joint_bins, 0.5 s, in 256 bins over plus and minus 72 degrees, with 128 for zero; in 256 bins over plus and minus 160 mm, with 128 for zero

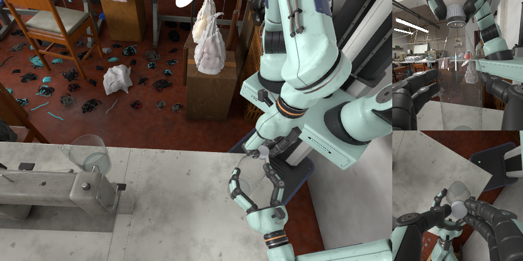R joints -26 31 14 97 -48 81 -132, 492 27 329, 0 0 -100, -94 34 0, 22, tips 0 -23 176, 15 22 178, -15 22 178. L joints 21 65 16 86 2 108 -84, 498 33 199, -50 -86 5, -86 50 0, 80, tips 0 57 176, 15 -46 178, -15 -46 178. Torso joints 512. Camera 850 96 850, -42 -37 -83, -72 69 6

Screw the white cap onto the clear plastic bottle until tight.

124 128 122 128 131 127 143 12 128 128 128 128 128 128 128 128 128 128 128 128 128 128 128 128 110 128 128 128 128 128 128 128 128 128 129
